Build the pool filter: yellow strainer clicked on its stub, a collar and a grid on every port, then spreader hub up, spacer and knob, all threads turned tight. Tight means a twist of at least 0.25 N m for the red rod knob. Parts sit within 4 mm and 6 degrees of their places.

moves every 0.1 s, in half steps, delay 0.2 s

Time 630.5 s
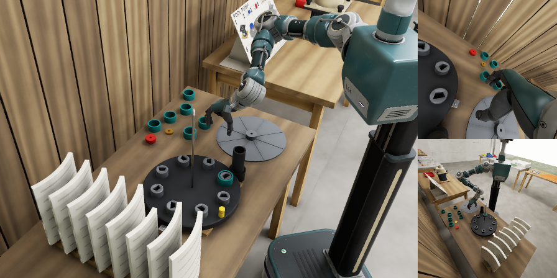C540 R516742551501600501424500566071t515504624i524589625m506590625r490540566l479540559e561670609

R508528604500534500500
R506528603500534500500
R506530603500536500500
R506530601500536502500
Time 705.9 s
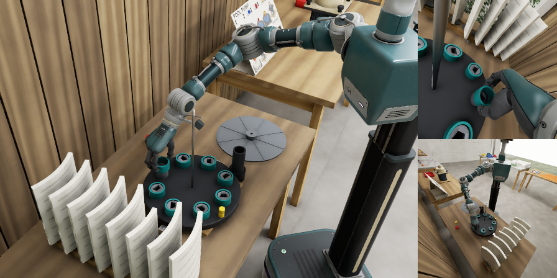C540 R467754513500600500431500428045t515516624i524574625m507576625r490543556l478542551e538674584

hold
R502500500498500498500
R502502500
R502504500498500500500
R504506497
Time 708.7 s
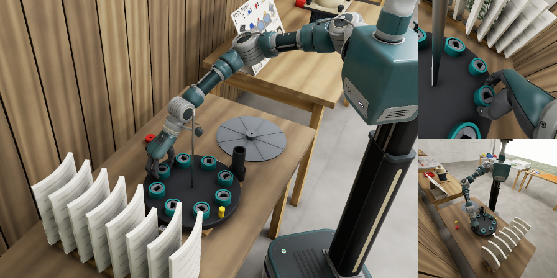C540 R467762513500600498431499428048t515514624i524576625m506577625r490543556l478542551e539679581

R504422499t500496500
R504406497r500497504l501498506
R504400497r500499505l500500503
R504394497r500499505l500500503e498452523
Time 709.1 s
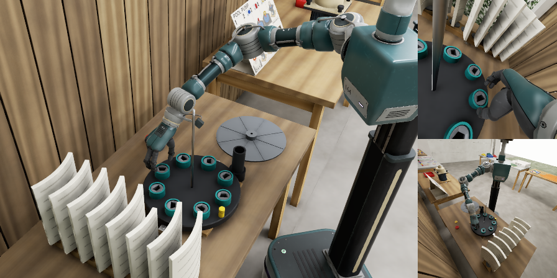C540 R467751513500600497431498428060t515509624i524584625m506584625r490542559l478541553e538673585

R504394497r500500504l500500502
R504394497
R504394499
R504394499r500500501l501500501
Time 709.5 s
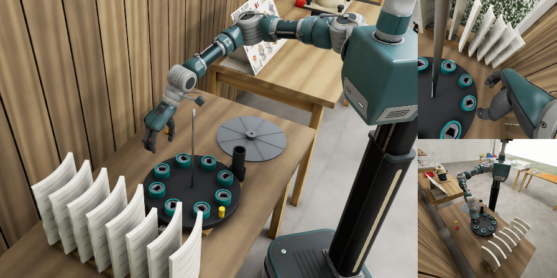C540 R467729512500600497430498428062t515508624i524585625m506585625r490540565l478540557e538663590

R504398497e497458507
R504406497
R504416497l500499501
R504434497
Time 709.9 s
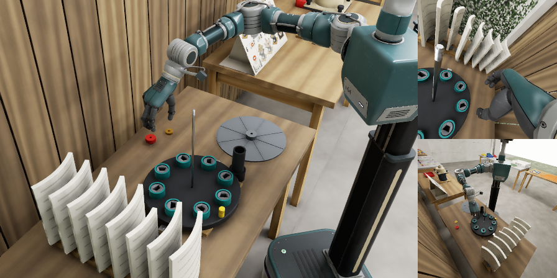C540 R467707513500600497430498428062t515508624i524585625m506585625r490540566l479540559e539655593

R502452498
R502476500
R502492500
hold
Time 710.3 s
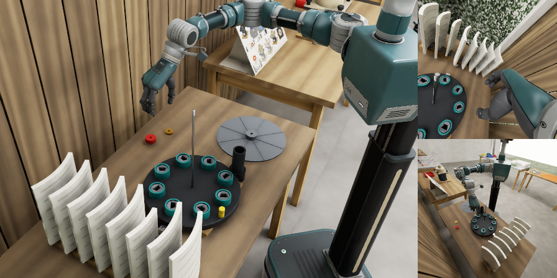C540 R467693512500600497431498428062t515508624i524585625m506585625r490540566l479539560e538649593

hold
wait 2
B501502500
B503507498
B507514495
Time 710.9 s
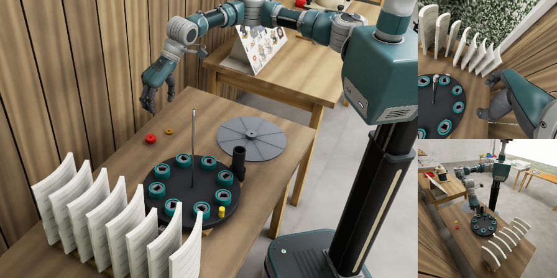C540 R467692512501600497431498428062t515508624i524585625m506585625r490540566l479539560e538649593

B511522493
B515529491
B518536489
B522542487
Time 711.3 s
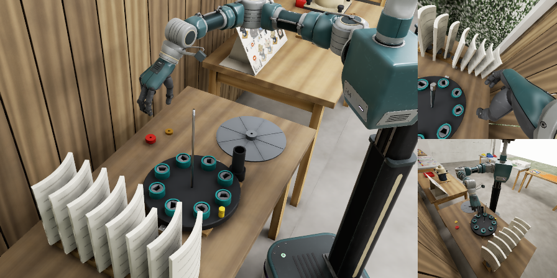C540 R465692508500600497429498429062t515508624i524585625m506585625r490540566l479539560e537649588

B524548485
B527552484
B529556483
B531559482
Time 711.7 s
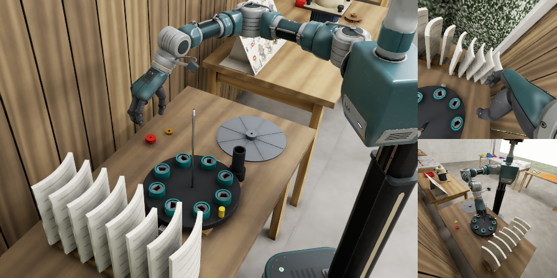C540 R460692494500600497427498432062t515508624i524585625m506585625r490540566l479539560e536649573

B532562480
B533563480
B533564480
B533564480
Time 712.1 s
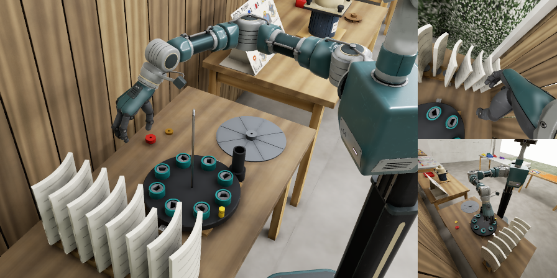C540 R452692476500600497423498436062t515508624i524585625m506585625r490540566l479539560e532649551

B533563480
B532561480
B530558481
B528555483
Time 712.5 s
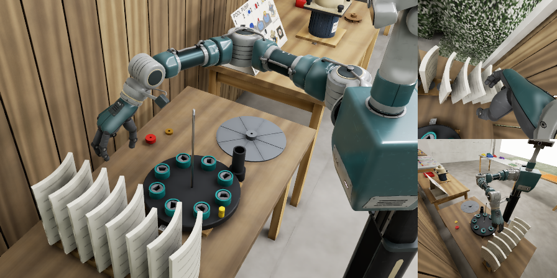C540 R443692457500600497419498441062t515508624i524585625m506585625r490540566l479539560e527649527

B526551485
B523545486
B520539487
B517533489
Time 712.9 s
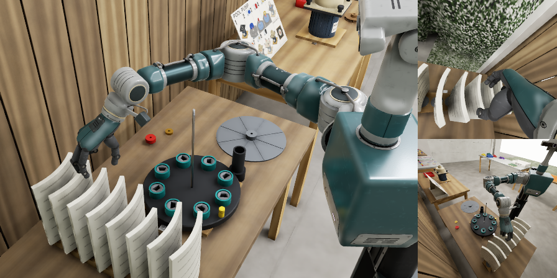C540 R434692441500600497417499445062t515508624i524585625m506585625r490540566l479539560e522649507

B514527491
B510520494
B506512496
B502505499
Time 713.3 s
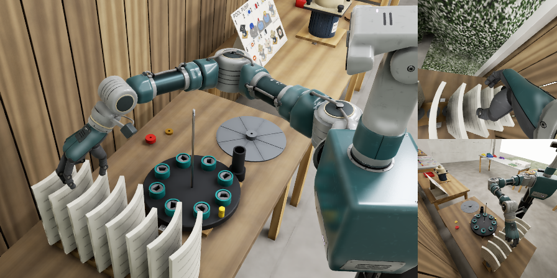C540 R428692433500600497415499448062t515508624i524585625m506585625r490540566l479539560e518649495

hold
hold
hold
hold
